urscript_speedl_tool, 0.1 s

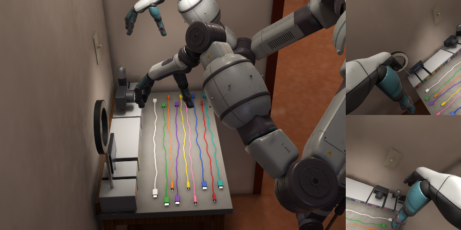R -133 665 1569, -2 100 0, -99 -2 15, 119, tips 21 -14 152, 30 130 154, 6 130 154. L -45 660 1024, -2 100 0, 99 2 -16, 119, tips 22 14 152, 30 -130 154, 6 -130 154. Base. Camera 1084, -2 57 82, 100 4 0

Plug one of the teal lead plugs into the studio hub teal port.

speedl(in_tool([0.000, 0.000, 0.000, 0.00, 0.00, 0.00]), a=5) # right
rq_move(0) # right
set_thumb([0.000, 0.000, 0.000]) # right
set_index([0.000, 0.000, 0.000]) # right
set_middle([0.000, 0.000, 0.000]) # right
speedl(in_tool([0.000, 0.000, 0.000, 0.00, 0.00, 0.00]), a=5) # left
rq_move(0) # left
set_thumb([0.000, 0.000, 0.000]) # left
set_index([0.000, 0.000, 0.000]) # left
set_middle([0.000, 0.000, 0.000]) # left
set_base([0.002, 0.108, -0.10])
